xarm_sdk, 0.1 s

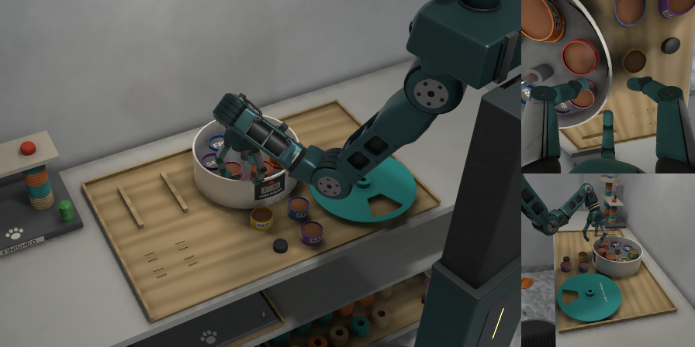R 489 127 139, 0 -1 -100, -48 88 -1, 66, tips 0 -41 152, 36 21 152, -36 21 152. Base. Camera -566 960 1333, 57 -48 -67, -64 -77 0
arm.set_servo_cartesian([489.2, 126.7, 139.2, -179.7, -0.2, -151.2])
arm.set_gripper_position(379)
arm.move_thumb(0.0, -41.4, 152.1)
arm.move_index(35.6, 20.6, 152.0)
arm.move_middle(-35.8, 20.7, 152.1)
base.move(0.0, 0.0, 0.0)

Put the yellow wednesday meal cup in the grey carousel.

arm.set_servo_cartesian([441.8, 129.1, 136.2, -174.6, -1.2, -144.7])
arm.set_gripper_position(384)
arm.move_thumb(0.0, -41.3, 152.1)
arm.move_index(36.2, 20.4, 151.9)
arm.move_middle(-36.1, 20.9, 152.1)
